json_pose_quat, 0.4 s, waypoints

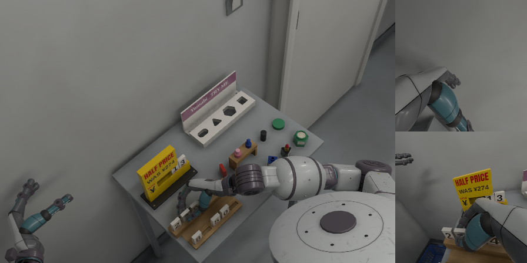R 577 77 67, -10 74 -67, 99 13 0, 14, tips 22 40 153, 30 74 154, 6 76 154. L 721 392 373, 44 -90 0, -88 -43 22, 119, tips 21 13 152, 30 -130 154, 6 -130 154. Camera 3 323 1346, 51 -30 -80, -59 -80 -8
{"right": {"position": [0.577, 0.077, 0.067], "rotation": [0.307, -0.601, -0.687, -0.270], "gripper": 0.014, "thumb": [0.022, 0.040, 0.153], "index": [0.030, 0.074, 0.154], "middle": [0.006, 0.076, 0.154]}, "left": {"position": [0.721, 0.392, 0.373], "rotation": [0.439, 0.638, -0.306, 0.553], "gripper": 0.119, "thumb": [0.021, 0.013, 0.152], "index": [0.030, -0.130, 0.154], "middle": [0.006, -0.130, 0.154]}}

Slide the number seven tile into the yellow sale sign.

{"right": {"position": [0.577, 0.077, 0.092], "rotation": [0.307, -0.603, -0.682, -0.276], "gripper": 0.000, "thumb": [0.022, 0.044, 0.153], "index": [0.030, 0.070, 0.154], "middle": [0.006, 0.070, 0.154]}}
